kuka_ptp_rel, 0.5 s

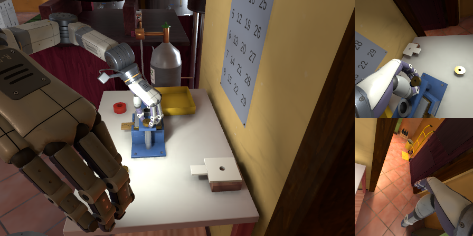R joints 97 13 -57 78 55 -106 52, 623 -34 399, 0 0 -100, 100 0 0, 96, tips 15 -12 123, 21 106 124, 4 106 125, -13 107 122, -28 104 102. L joints 99 98 -105 120 73 -50 22, 445 438 123, -1 -1 -100, -100 9 0, 22, tips 12 -28 124, 25 -66 126, 6 -65 125, -10 -41 58, -22 -41 53. Torso joints 637. Base. Camera 785 -161 598, -30 77 -56, 92 38 3

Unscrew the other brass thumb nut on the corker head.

R: PTP_REL {A1 -0.04, A2 -0.01, A3 -0.09, A4 -0.11, A5 0.00, A6 0.13, A7 -0.03}
L: PTP_REL {A1 2.64, A2 -13.22, A3 -4.30, A4 4.53, A5 -17.46, A6 -33.77, A7 65.35}
L: GRIP(7.4)
L: SET_thumb({thumb_x 0.9, thumb_y 1.0, thumb_z 1.0})
L: SET_index({index_x -0.1, index_y -1.1, index_z 0.9})
L: SET_ring({ring_x -0.9, ring_y -1.5, ring_z -1.9})
L: SET_little({little_x -0.3, little_y -0.8, little_z -1.5})
